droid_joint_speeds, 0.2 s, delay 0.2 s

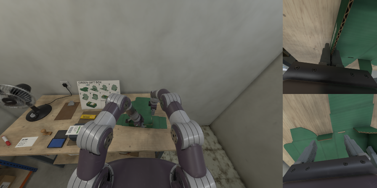R joints -10 51 26 55 -2 45 -73, 576 -103 84, 6 -1 -100, -99 10 -6, 79. L joints -16 41 38 80 56 28 -132, 438 -6 34, -3 -40 -92, 100 -9 1, 7. Torso joints 838. Base. Camera 22 2 819, 73 1 -69, 1 -100 0

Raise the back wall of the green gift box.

[-0.01, 0.21, 0.00, -0.11, 0.00, -0.10, 0.01, 0.16, 0.00, 0.00, 0.00, 0.00, 0.00, 0.00, 0.00, 0.99, 0.000, 0.000, 0.000, 0.00]
